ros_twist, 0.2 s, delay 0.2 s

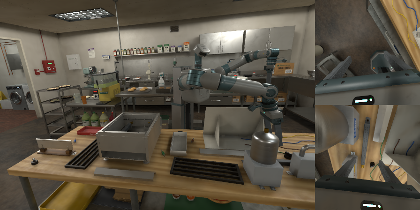R 719 -358 135, 20 13 -97, -55 83 0, 90. L 547 318 310, 0 0 -100, 10 -99 0, 128. Base. Camera 816 -1277 553, -69 67 -27, 71 71 -6

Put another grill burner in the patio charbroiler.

right_twist: {linear: {x: 0.000, y: 0.002, z: -0.005}, angular: {x: 0.00, y: 0.00, z: 0.00}}
right_gripper: {position: 0.090}
left_twist: {linear: {x: 0.000, y: 0.000, z: 0.000}, angular: {x: 0.00, y: 0.00, z: 0.00}}
left_gripper: {position: 0.128}
cmd_vel: {linear: {x: 0.000, y: 0.000}, angular: {z: 0.00}}
